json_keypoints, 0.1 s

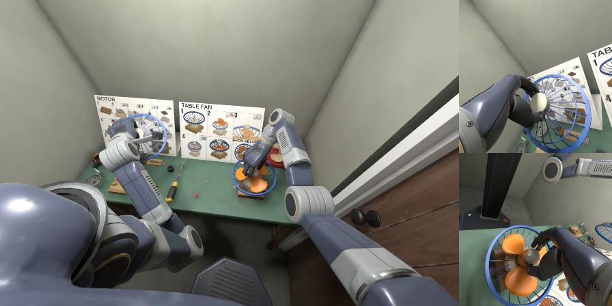R 497 31 148, 0 0 -100, -82 57 0, 39, tips 15 20 124, 24 74 125, 6 74 126, -10 40 66, -22 39 60. L 437 499 291, 42 34 -84, -57 -62 -54, 38, tips 15 -20 124, 24 -73 125, 7 -72 126, -10 -43 56, -22 -42 51. Base. Camera 107 24 740, 60 18 -78, 29 -96 0
{"right": {"points": [497.3, 31.5, 267.5, 521.8, 14.6, 147.6, 473.0, 48.2, 147.5], "thumb": [14.9, 19.7, 124.1], "index": [24.0, 73.8, 125.4], "middle": [6.1, 74.1, 125.6], "ring": [-9.8, 40.5, 66.2], "little": [-21.5, 39.2, 59.7]}, "left": {"points": [385.7, 458.0, 391.2, 420.1, 481.3, 275.0, 453.0, 516.9, 306.2], "thumb": [14.9, -19.7, 124.4], "index": [23.5, -73.1, 125.2], "middle": [7.1, -71.6, 125.6], "ring": [-10.3, -42.7, 56.0], "little": [-22.0, -42.0, 50.7]}, "base": [0.0, 0.0, 0.000]}

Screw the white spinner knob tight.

{"right": {"points": [497.5, 31.7, 267.4, 521.5, 15.1, 147.5, 473.8, 48.3, 147.4], "thumb": [14.9, 21.6, 124.1], "index": [24.0, 71.8, 125.4], "middle": [6.1, 71.6, 125.6], "ring": [-9.8, 40.6, 66.2], "little": [-21.1, 39.2, 59.1]}, "left": {"points": [385.9, 458.0, 391.4, 424.7, 486.0, 279.3, 448.9, 512.1, 302.2], "thumb": [20.2, -63.7, 107.3], "index": [21.1, -50.0, 117.9], "middle": [6.3, -52.3, 118.4], "ring": [-10.4, -43.0, 55.9], "little": [-21.5, -41.6, 50.9]}}
